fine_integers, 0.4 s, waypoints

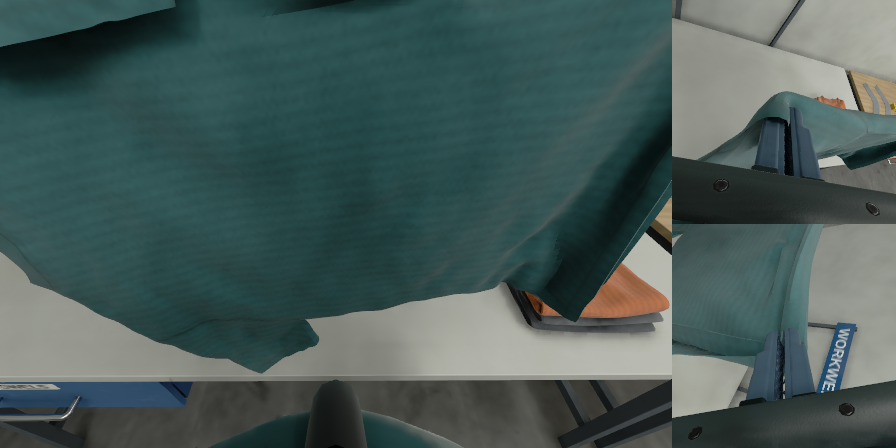R 330 -275 1520, 40 77 -50, 15 48 86, 4. L 332 257 1497, 76 -44 -49, -30 -89 34, 3. Base. Head 0 42. Camera 113 0 1435, 74 0 -67, 0 -100 0
32962,-27530,151976,4886,24525,13826,404,33170,25689,149704,23701,-1494,12494,286,0,0,0,-1,7313

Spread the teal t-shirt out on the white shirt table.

31669,-27633,151576,4784,24575,13860,399,31466,25581,149304,23732,-1392,12534,539,-1,8,0,-1,7288
